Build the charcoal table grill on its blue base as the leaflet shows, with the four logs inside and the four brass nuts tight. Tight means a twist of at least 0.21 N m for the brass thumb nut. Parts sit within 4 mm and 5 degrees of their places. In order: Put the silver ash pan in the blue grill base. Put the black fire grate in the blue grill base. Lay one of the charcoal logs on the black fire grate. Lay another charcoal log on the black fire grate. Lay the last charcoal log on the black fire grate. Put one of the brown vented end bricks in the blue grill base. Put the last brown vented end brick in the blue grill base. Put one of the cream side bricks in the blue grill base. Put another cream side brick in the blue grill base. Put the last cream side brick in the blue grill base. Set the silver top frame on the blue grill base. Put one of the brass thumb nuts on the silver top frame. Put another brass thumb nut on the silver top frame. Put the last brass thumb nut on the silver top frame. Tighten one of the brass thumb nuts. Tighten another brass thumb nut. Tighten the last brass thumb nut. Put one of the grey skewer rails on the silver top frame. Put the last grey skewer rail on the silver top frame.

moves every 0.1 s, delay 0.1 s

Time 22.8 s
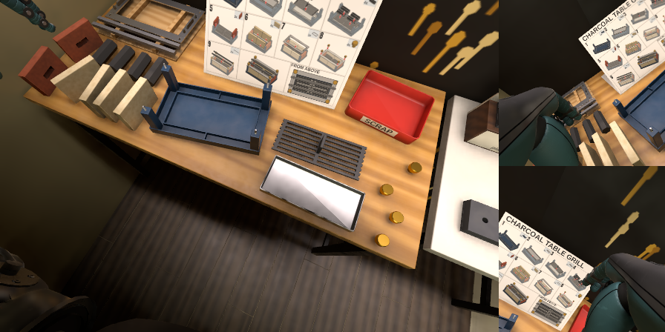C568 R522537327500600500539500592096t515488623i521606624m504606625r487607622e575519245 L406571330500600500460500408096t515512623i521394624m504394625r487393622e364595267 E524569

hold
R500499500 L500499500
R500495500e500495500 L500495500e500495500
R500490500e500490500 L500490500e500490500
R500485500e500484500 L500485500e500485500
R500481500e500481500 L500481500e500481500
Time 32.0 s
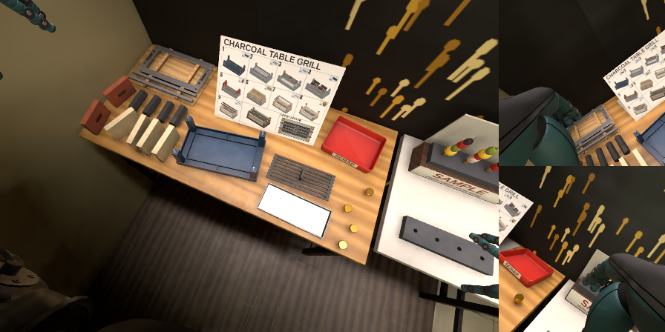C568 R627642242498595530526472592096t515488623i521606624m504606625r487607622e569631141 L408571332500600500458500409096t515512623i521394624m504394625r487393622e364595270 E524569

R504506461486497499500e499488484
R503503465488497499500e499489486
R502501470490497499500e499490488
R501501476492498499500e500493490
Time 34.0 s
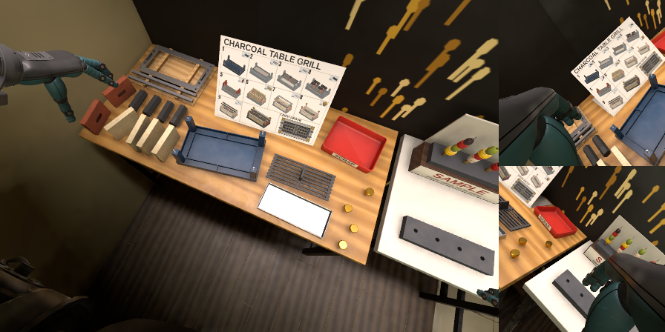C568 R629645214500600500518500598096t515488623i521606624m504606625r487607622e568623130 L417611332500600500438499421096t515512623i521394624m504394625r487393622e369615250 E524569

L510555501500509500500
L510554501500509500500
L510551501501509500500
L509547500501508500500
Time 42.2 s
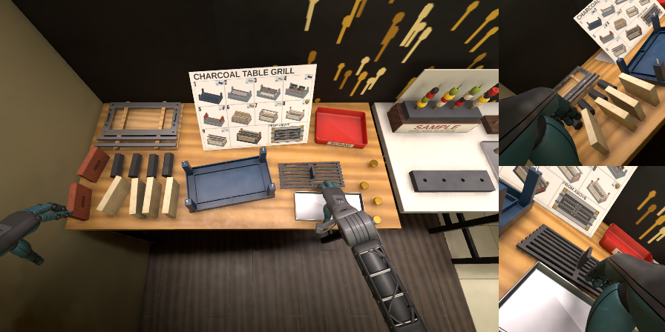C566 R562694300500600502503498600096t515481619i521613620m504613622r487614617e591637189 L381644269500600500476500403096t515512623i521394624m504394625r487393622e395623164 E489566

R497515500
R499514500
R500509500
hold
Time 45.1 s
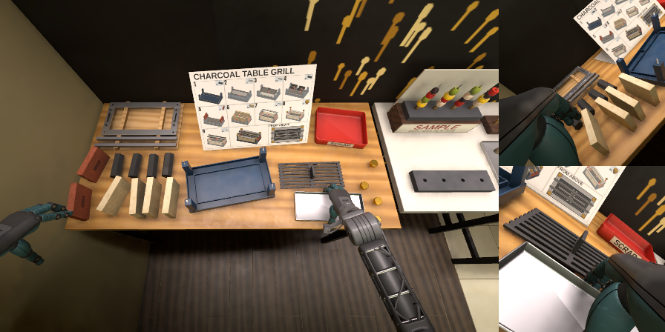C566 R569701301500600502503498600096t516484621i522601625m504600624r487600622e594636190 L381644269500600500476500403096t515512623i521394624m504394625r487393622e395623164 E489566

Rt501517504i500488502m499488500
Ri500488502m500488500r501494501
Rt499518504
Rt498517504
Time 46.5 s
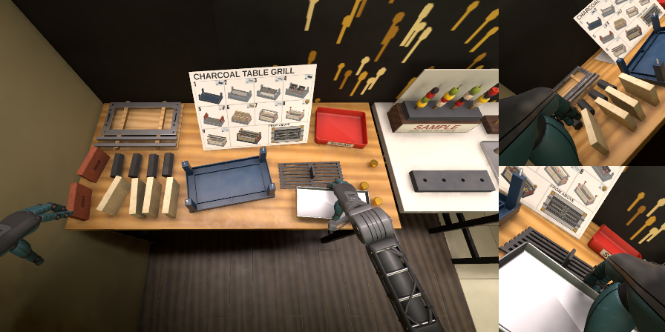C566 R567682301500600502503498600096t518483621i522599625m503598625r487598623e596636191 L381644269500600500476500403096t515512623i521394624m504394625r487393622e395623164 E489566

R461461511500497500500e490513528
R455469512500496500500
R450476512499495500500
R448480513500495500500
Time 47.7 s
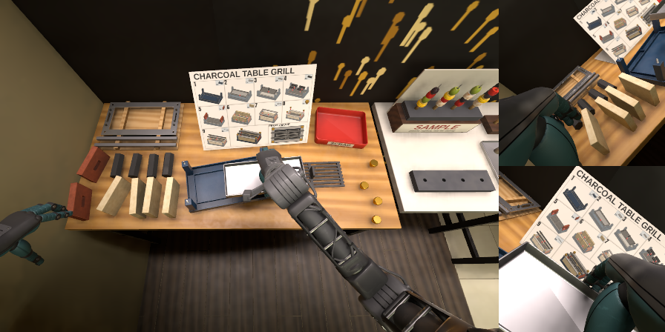C566 R507661316500600502484498599096t519483621i522599625m503598625r487597623e576645235 L380644269500600500476500403096t515512623i521394624m504394625r487393622e395623164 E489566

R447508513500495501500e486483549
R451516512500496501500e482486537
R465531509500497501500e483493517
R478544505500498501500
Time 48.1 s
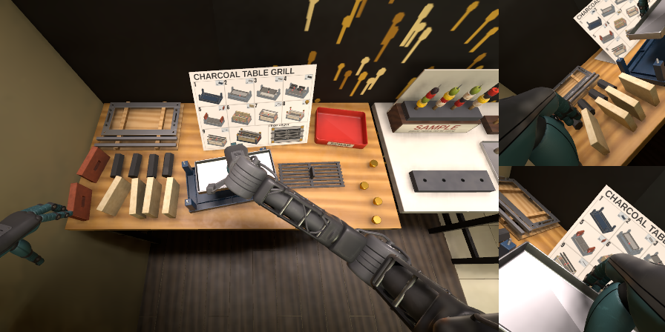C566 R483666322500600502477498597096t519483621i522599625m503598625r487597623e568638256 L381644269500600500476500403096t515512623i521394624m504394625r487393622e395623164 E489566

R491552501
R498550500
R500538500
R500524499
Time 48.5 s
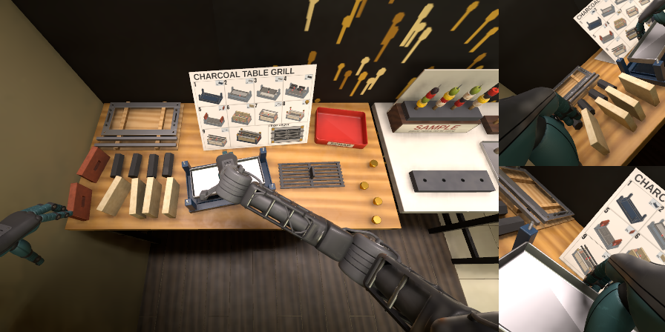C566 R480686323500600502476498597096t519483621i522599625m503598625r487597623e566639253 L381644269500600500476500403096t515512623i521394624m504394625r487393622e395623164 E489566

R500510500
R501503500
hold
hold
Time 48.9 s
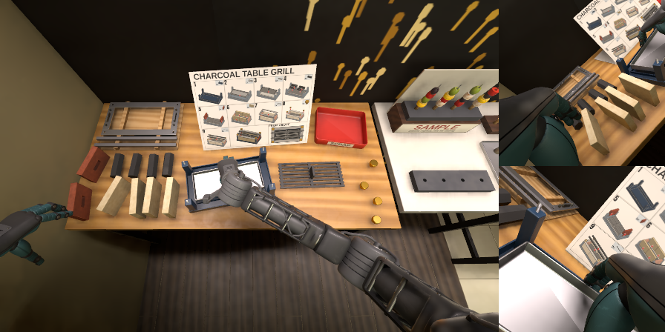C566 R479690323499600502476498597096t519483621i522599625m503598625r487597623e565640252 L381644269500600500476500403096t515512623i521394624m504394625r487393622e395623164 E489566

R501504501
R501509503499501499500
R501512502
R500510501500501500500
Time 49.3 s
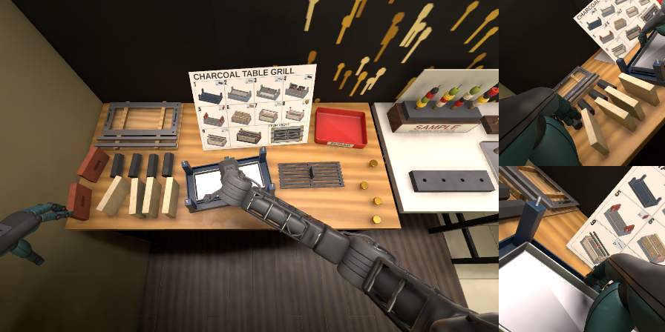C566 R480693323500600501477499597096t519483621i522599625m503598625r487597623e565640252 L381644269500600500476500403096t515512623i521394624m504394625r487393622e395623164 E489566

hold
R500502500
hold
hold
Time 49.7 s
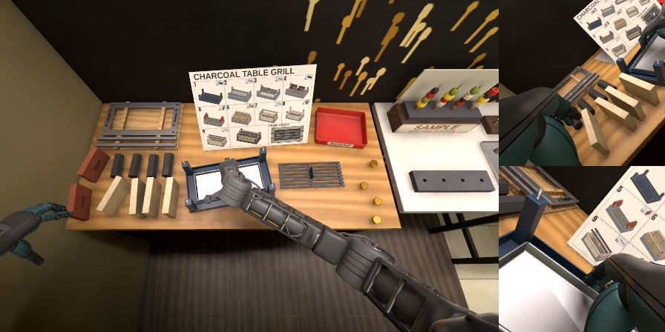C566 R480695323500600502477498597096t519483621i522599625m503598625r487597623e564640252 L381644269500600500476500403096t515512623i521394624m504394625r487393622e395623164 E489566

Rt498513503i500491502m500491500r501495501
Rt499504501i500497500m500497500r500498500
R500501500t500499499i500501500m500501500r500501500
Rt499496498i500503500m500503500r500503500
Rt499495497i500504500m500505500r500505500
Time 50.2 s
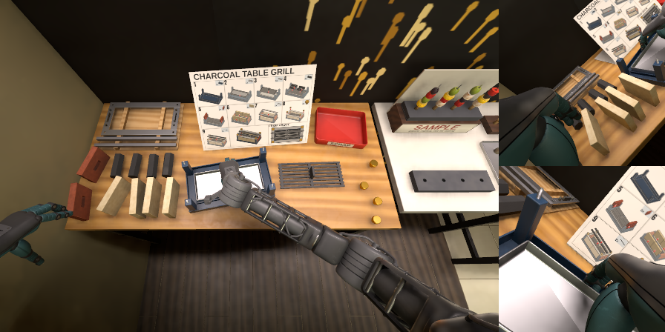C566 R480695323500600502477498597096t519481620i522602625m503599625r487599623e564640252 L380644269500600500476500403096t515512623i521394624m504394625r487393622e395623164 E489566

Rt498496497i500510496m500514498r500510498
Rt498502500i500507497m501513498r501509497
Rt498506503m501506499
Ri500503498m500499500r501503499
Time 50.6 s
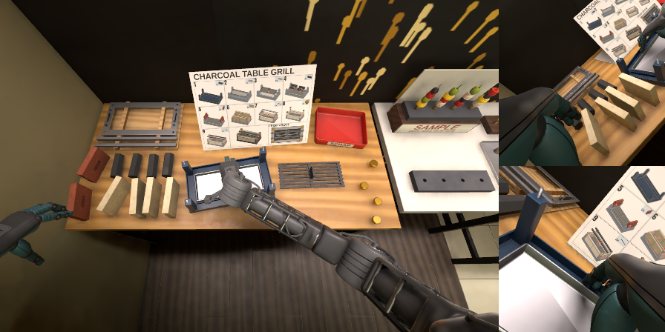C566 R480696323500600501477499597096t517480619i522606624m504613623r487609620e564640252 L381644269500600500476500403096t515512623i521394624m504394625r487393622e395623164 E489566

hold
Rt499503500
Rt499503500
R500499500i500504498
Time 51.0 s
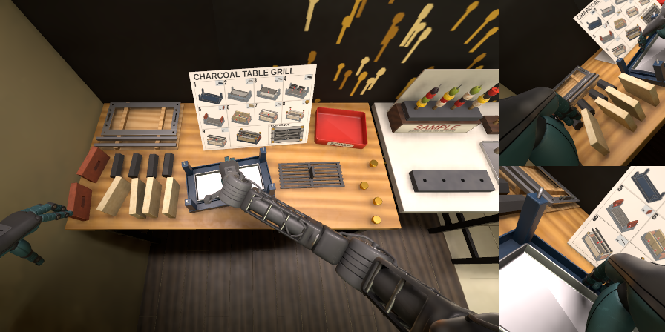C566 R480696323500600501477499597096t516484620i521606624m504611623r488611620e564640252 L381644269500600500476500403096t515512623i521394624m504394625r487393622e395623164 E489566

R500495500
R500490500
R500482500t500501501e503498505
R500477500t500500501e504497506
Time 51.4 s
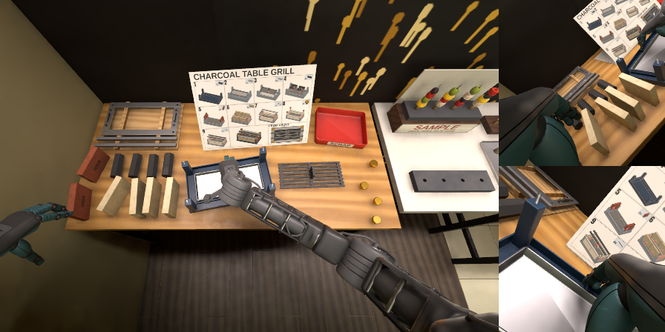C566 R480693323500600501477499597096t515485620i521606624m504611623r488611620e564640252 L380644269500600500476500403096t515512623i521394624m504394625r487393622e395623164 E489566

R500480501t500499500
R500486500
R500493500
hold
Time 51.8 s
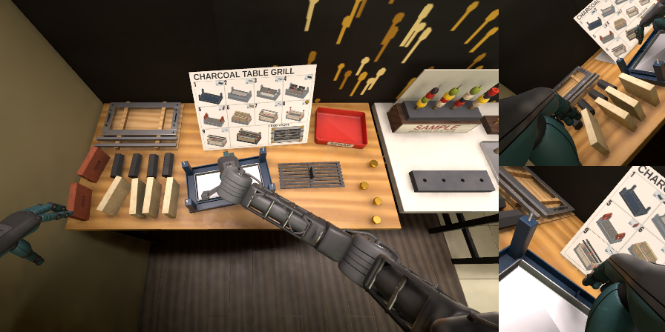C566 R480685323500600501477499597096t515484621i521606624m504611623r488611620e566639254 L381644269500600500476500403096t515512623i521394624m504394625r487393622e395623164 E489566

hold
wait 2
Rt500501501i501503499m501499501r500491501
Rt500502501i502502499m502498501r500461498
Rt500504502i502500500m502497502r501435473
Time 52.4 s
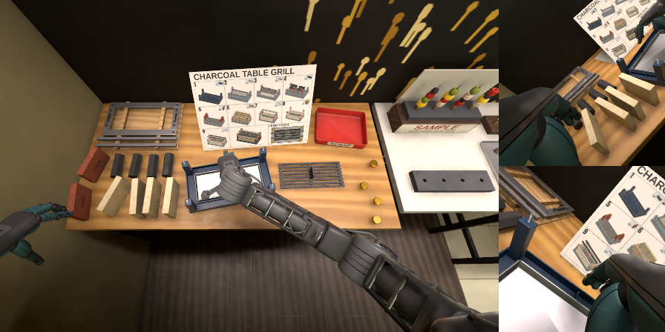C566 R480685323500600501477499597096t515484621i522607624m504610624r488604621e566639254 L381644269500600500476500403096t515512623i521394624m504394625r487393622e395623164 E489566

Rm502497501r502446452
Rr502474453
hold
hold
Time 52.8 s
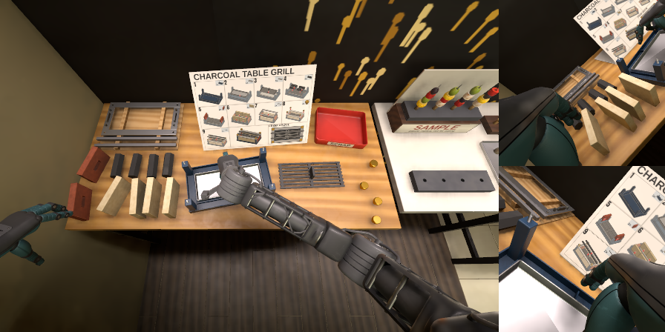C566 R480685323500600501477499597096t515488623i523604625m507607625r490540569e566639254 L381644269500600500476500403096t515512623i521394624m504394625r487393622e395623164 E489566

Rr500500497
R500497500t500516501i501490500m500488500
R500491500t500517501i501488500m500487500
R503482500500499500500t500514501i500489500m500487501
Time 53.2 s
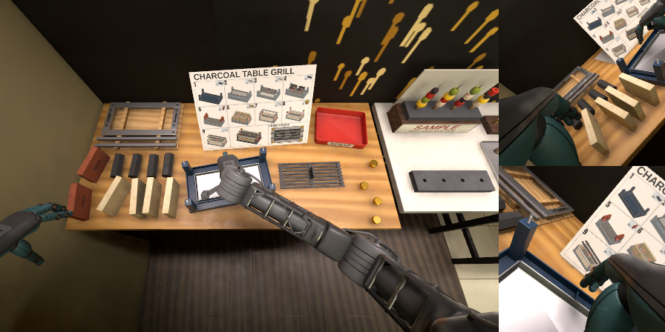C566 R480684323500600501477499597080t515501624i524594626m507597625r490540566e566639254 L380644269500600500476500403096t515512623i521394624m504394625r487393622e395623164 E489566

R509471501500495500500t500513500i500489500m500487500
R521469503500490500500t500515500i500488500m500488500
R537477505499482500500t500513500i500489500m500488500
R548489504499476499500t500510500i500488500m500488500
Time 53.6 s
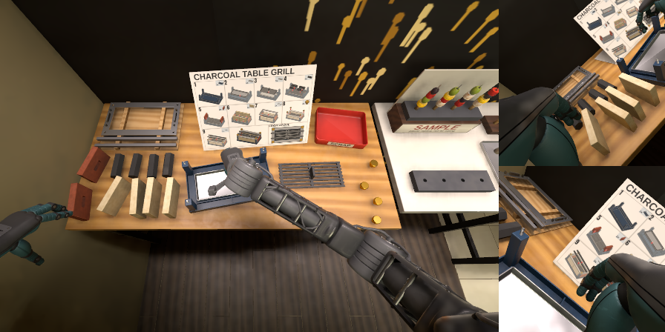C566 R488673324500600501463499593049t515517624i524580625m507582625r490540566e576637256 L380644269500600500476500403096t515512623i521394624m504394625r487393622e395623164 E489566

R552498505499474500500t500509500i500488500m500488500e564480505
R552504505499473500500t500509500i500488500m500488500
R553506506499473500500t500501500i500498500m500498500
R553507505499473500500t501510497i499494498m500494498r500500498
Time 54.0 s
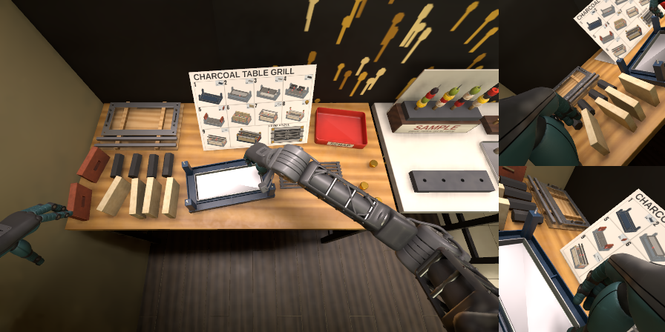C566 R510673326500600500430500572027t515526625i524567626m507568625r490540566e602628257 L381644269500600500476500403096t515512623i521394624m504394625r487393622e395623164 E489566

R553507506499474500500t500502499i500497499m500498499r500500499
R553507506499474500500t501511497i499492498m499493498r500500498
R553507506499474501500t501518494i499490498m499491497r500500497
R553507506500474501500t499497501i500501501m500499501r500500501
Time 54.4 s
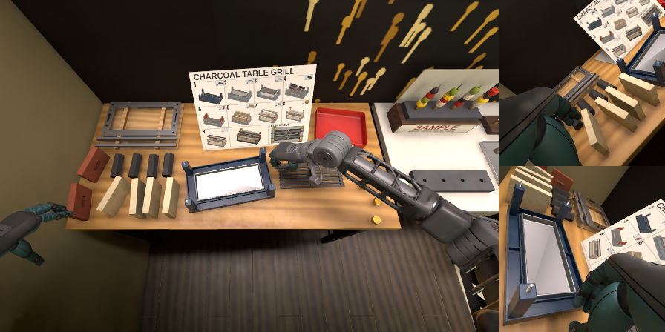C566 R529676328500600500411500545013t516534622i523561624m506563623r490540564e615618258 L381644269500600500476500403096t515512623i521394624m504394625r487393622e395623164 E489566

R552507506500473500500t499497502i500502501m500501501r500500502
R549510506500474500500t499489504i501506502m501504503
R543516505499477500500r500500501
R533520502499483500500t500496501 L500500500
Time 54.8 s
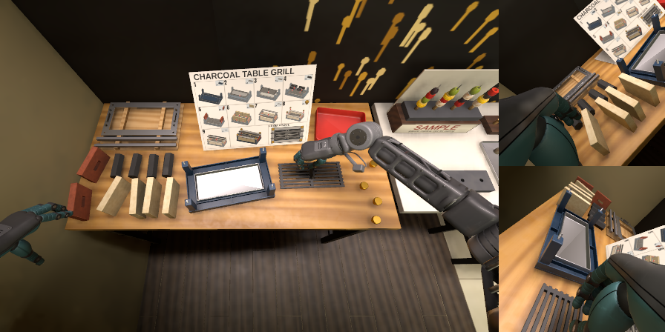C566 R553681331500600500400500506017t515531624i523564625m507564625r490540566e621611258 L381644269500600500476500403096t515512623i521394624m504394625r487393622e395623164 E489566

R518518501500490500500
R507513501
R501507500500499499500
hold
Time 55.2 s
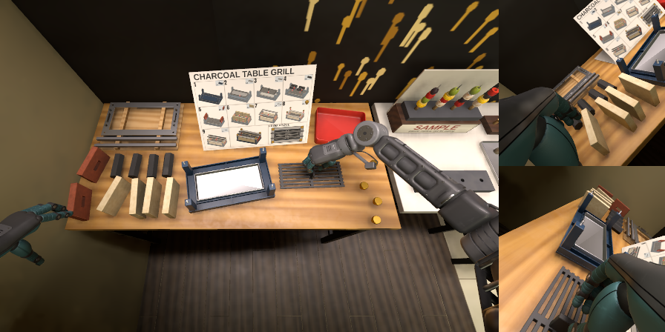C566 R558686331500600499400499496019t515530624i524564625m507564626r490540566e619612259 L381644269500600500476500403096t515512623i521394624m504394625r487393622e395623164 E489566

hold
R500504501
R499509501
R498514501
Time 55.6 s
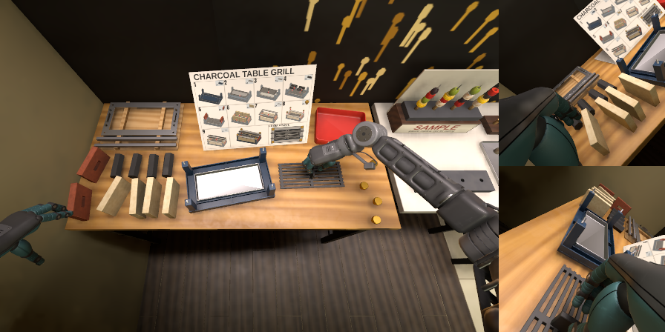C566 R558688331500600499400500497019t515530624i524564625m507564626r490540566e618613259 L381644269500600500476500403096t515512623i521394624m504394625r487393622e395623164 E489566

R499517500
R500516500
R500511500
R500505500
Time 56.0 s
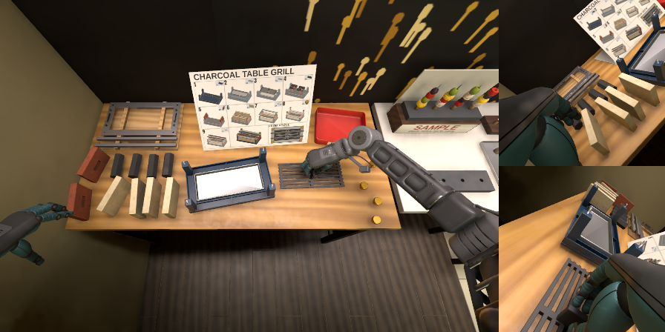C566 R557694331500600499400500496019t515530624i524564625m507564626r490540566e615616260 L381644269500600500476500403096t515512623i521394624m504394625r487393622e395623164 E489566

hold
hold
R500500500
Rt501508500i498496500m498495500
Rt501512499i498491497m498494500
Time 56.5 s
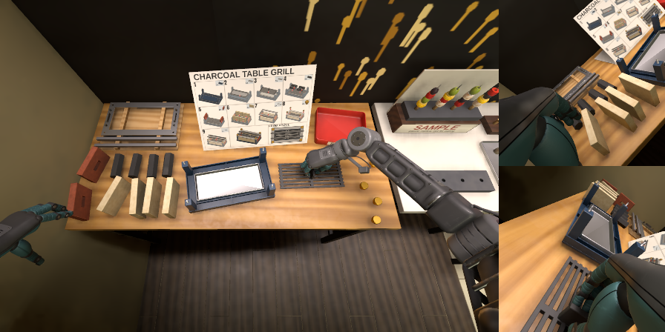C566 R557694331500600499400500497017t515531624i523563626m506563626r490540566e615616260 L381644269500600500476500403096t515512623i521394624m504394625r487393622e395623164 E489566

Rt501513498i498491497m498494499
Rt502513497i499491497m499493498
Rt502517495i499491496m500494498
Rt502519493m500493497
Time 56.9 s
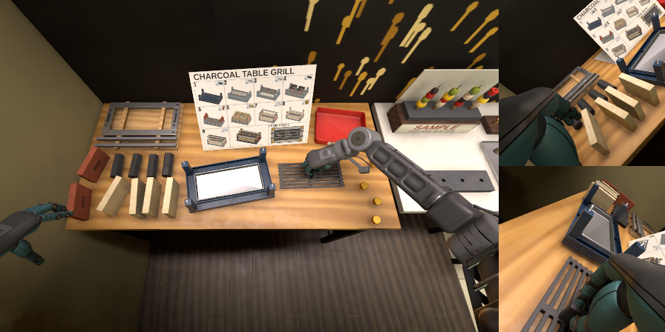C566 R557694331500600499400500497004t516538624i521557624m504557625r490540566e615616260 L381644269500600500476500403096t515512623i521394624m504394625r487393622e395623164 E489566

Rt502520492m500492497
Rm500492496
Rm500491496
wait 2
R499493500
R499484500
R500469501
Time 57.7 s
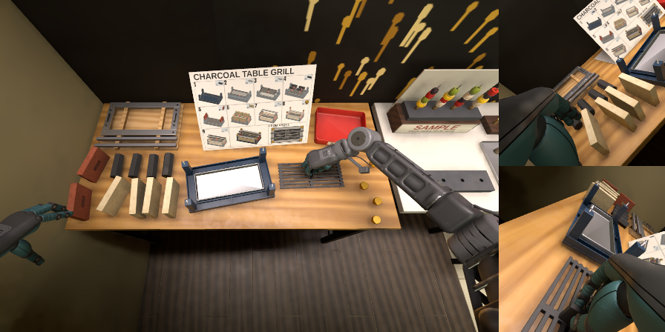C566 R557693331500600499400500496003t516539624i521557623m503557625r490540566e616615259 L380644268500600500476500403096t515512623i521394624m504394625r487393622e395623164 E489566

R501453503
R501443502
R498440501
R489444499500499501500
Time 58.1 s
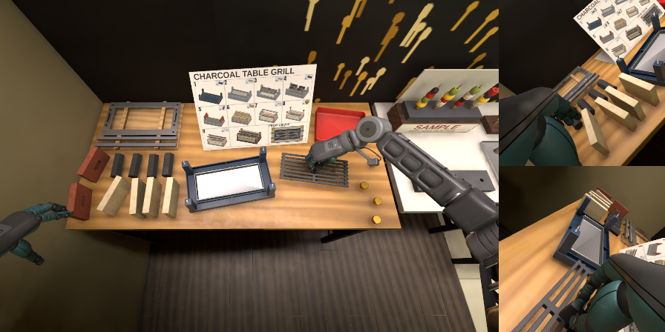C566 R557674331500600500400500497002t517539624i521558623m503555625r490540566e623607259 L381644269500600500476500403096t515512623i521394624m504394625r487393622e395623164 E489566

R477451498500498501500
R461466496500496501500
R449480495499495500500
R443492494499495500500e473511521
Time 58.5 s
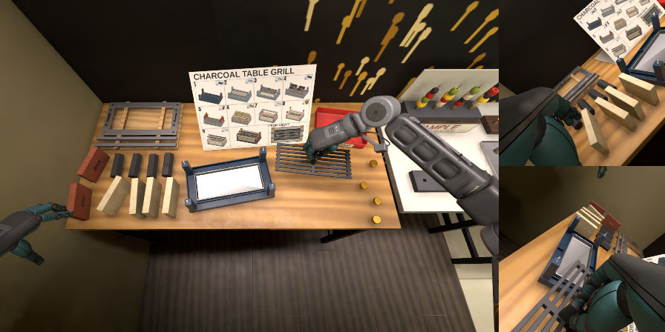C566 R548658330500600500400500494002t517539624i521558623m503555625r490540566e622605262 L381644269500600500476500403096t515512623i521394624m504394625r487393622e395623164 E489566

R442497493500495500500e470512521
R443500493501494500500e467513520
R442501493500494501500e464513519
R442500494500495501500e461510519
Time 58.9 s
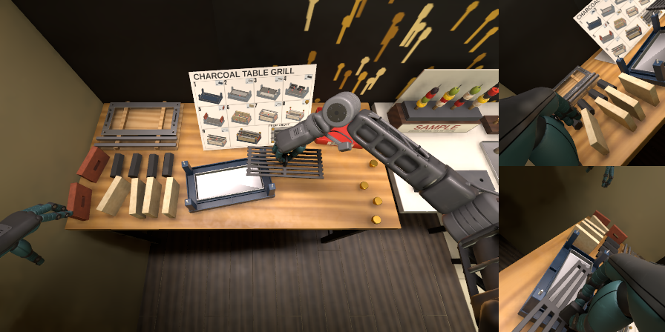C566 R524657327500600499401500485002t517539624i521558623m503555625r490540566e610611270 L381644269500600500476500403096t515512623i521394624m504394625r487393622e395623164 E489566

R442500494500495500500e459508518
R442502493501495500500e457507516
R443506494501495501500e456507513
R447515494500495501500e457507510
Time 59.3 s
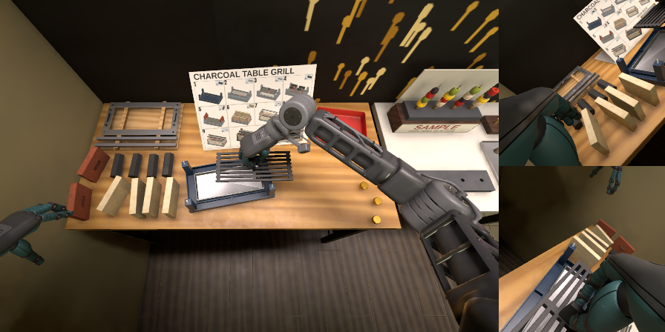C566 R497659324500600500403500477002t517539624i521558623m503555625r490540566e588616279 L381644269500600500476500403096t515512623i521394624m504394625r487393622e395623164 E489566

R454525495500495500500
R471537497
R488543499
R499538500
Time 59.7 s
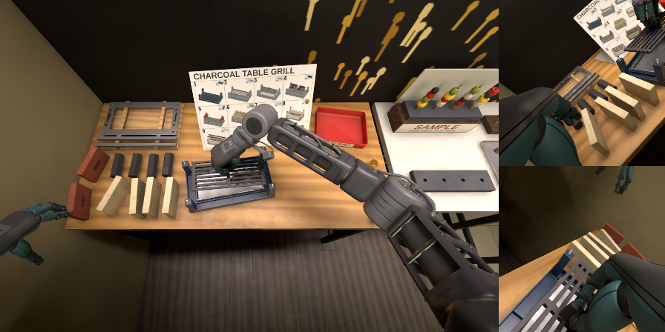C566 R481671322500600499404500472002t517539624i521558623m503555625r490540566e574619279 L380644269500600500476500403096t515512623i521394624m504394625r487393622e395623164 E489566

R501524500
R500509500501500501500
hold
hold
